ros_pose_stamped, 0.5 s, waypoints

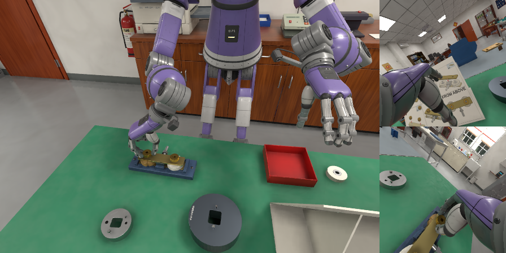R 523 -212 64, 0 0 -100, 25 -97 0, 23, tips 15 26 124, 23 63 126, 6 64 126, -10 41 66. L 530 217 227, 43 2 -90, -88 -22 -42, 96, tips 15 12 123, 21 -106 124, 4 -106 125, -13 -107 122. Base. Camera 912 40 534, -74 -20 -65, -22 97 -5
right_pose: {position: {x: 0.5229, y: -0.2123, z: 0.0636}, orientation: {x: 0.992, y: 0.127, z: 0.002, w: 0.002}}
right_gripper: {position: 0.0227}
right_thumb: {thumb_x: 0.0154, thumb_y: 0.0260, thumb_z: 0.1244}
right_index: {index_x: 0.0234, index_y: 0.0634, index_z: 0.1256}
right_middle: {middle_x: 0.0065, middle_y: 0.0640, middle_z: 0.1258}
right_ring: {ring_x: -0.0101, ring_y: 0.0405, ring_z: 0.0662}
left_pose: {position: {x: 0.5305, y: 0.2175, z: 0.2273}, orientation: {x: -0.764, y: 0.608, z: -0.165, w: 0.143}}
left_gripper: {position: 0.0960}
left_thumb: {thumb_x: 0.0151, thumb_y: 0.0120, thumb_z: 0.1231}
left_index: {index_x: 0.0211, index_y: -0.1057, index_z: 0.1242}
left_middle: {middle_x: 0.0040, middle_y: -0.1062, middle_z: 0.1253}
left_ring: {ring_x: -0.0125, ring_y: -0.1069, ring_z: 0.1215}
base: {forward: 0.0000, left: 0.0000, turn_left: 0.000}

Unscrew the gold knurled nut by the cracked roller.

right_pose: {position: {x: 0.5231, y: -0.2126, z: 0.0633}, orientation: {x: 0.928, y: 0.374, z: -0.003, w: 0.002}}
right_gripper: {position: 0.0048}
right_thumb: {thumb_x: 0.0158, thumb_y: 0.0418, thumb_z: 0.1203}
right_index: {index_x: 0.0226, index_y: 0.0587, index_z: 0.1239}
right_middle: {middle_x: 0.0055, middle_y: 0.0566, middle_z: 0.1223}
right_ring: {ring_x: -0.0101, ring_y: 0.0406, ring_z: 0.0619}
left_pose: {position: {x: 0.5306, y: 0.2175, z: 0.2275}, orientation: {x: -0.764, y: 0.608, z: -0.165, w: 0.143}}
left_thumb: {thumb_x: 0.0150, thumb_y: 0.0120, thumb_z: 0.1231}
